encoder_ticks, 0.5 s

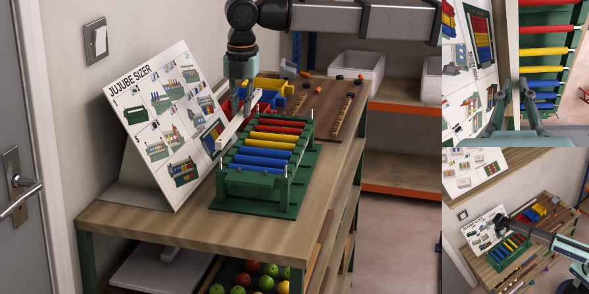R joints 67 94 139 138 0 -95 111, 336 -677 1007, 0 0 -100, -3 100 0, 14. Torso joints 690. Base. Camera 1658 -281 1526, -87 -29 -41, -32 95 -1
2812,3121,139,138,2048,972,3311,14,690,0,0,2048

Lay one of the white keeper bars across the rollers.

2809,3110,139,137,2050,984,3314,0,690,0,0,2048
